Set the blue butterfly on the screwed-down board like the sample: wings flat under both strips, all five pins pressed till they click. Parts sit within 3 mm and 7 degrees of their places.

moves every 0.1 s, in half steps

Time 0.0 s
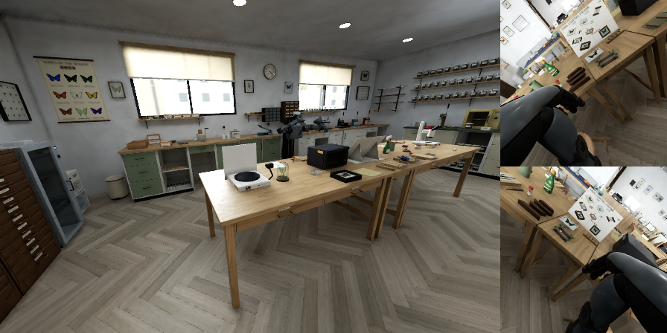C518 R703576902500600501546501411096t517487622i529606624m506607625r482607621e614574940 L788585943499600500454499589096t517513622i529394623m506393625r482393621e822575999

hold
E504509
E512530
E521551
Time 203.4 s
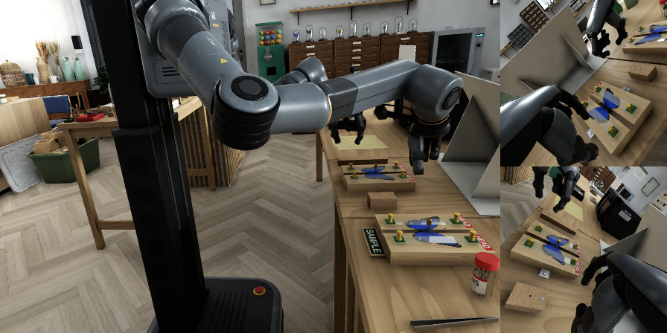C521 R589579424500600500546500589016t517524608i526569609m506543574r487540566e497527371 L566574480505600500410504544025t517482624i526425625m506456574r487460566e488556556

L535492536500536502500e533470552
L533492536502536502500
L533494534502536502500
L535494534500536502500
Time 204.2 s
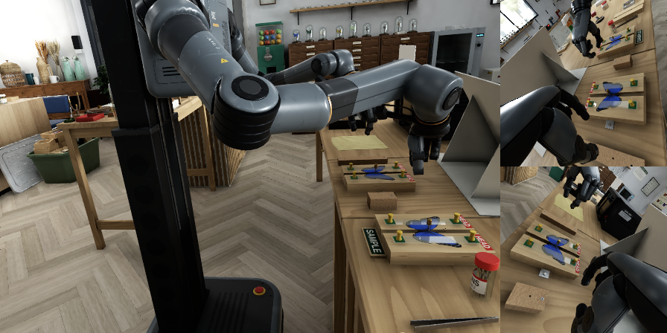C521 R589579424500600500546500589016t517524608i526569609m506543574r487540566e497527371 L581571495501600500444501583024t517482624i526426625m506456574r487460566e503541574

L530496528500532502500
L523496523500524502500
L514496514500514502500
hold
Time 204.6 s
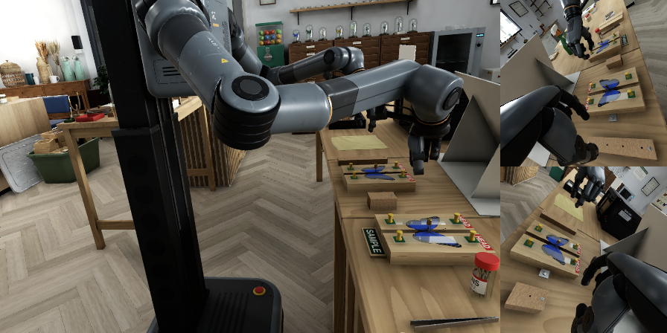C521 R589579424500600500546500589016t517524608i526569609m506543574r487540566e497527371 L585571500500600500458500591024t517482624i526426625m506456574r487460566e508537576

hold
hold
hold
hold
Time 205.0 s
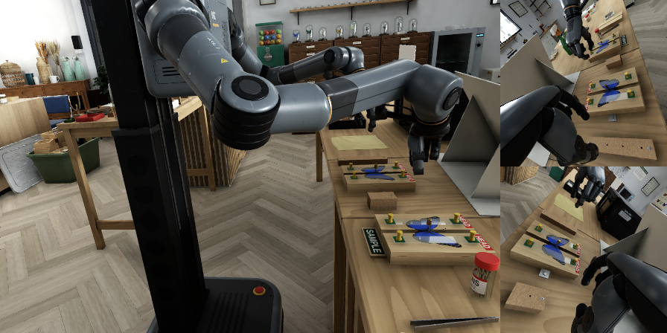C521 R589579424500600500546500589016t517524608i526569609m506543574r487540566e497527371 L585571500500600500458500591024t517482624i526426625m506456574r487460566e508537576

hold
hold
hold
hold
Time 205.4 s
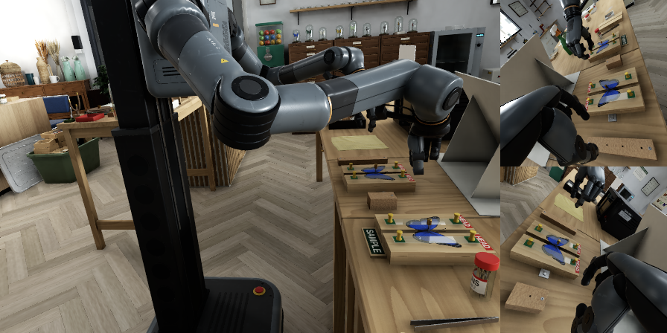C521 R589579424500600500546500589016t517524608i526569609m506543574r487540566e497527371 L585571500500600500458500591024t517482624i526426625m506456574r487460566e508537576

done
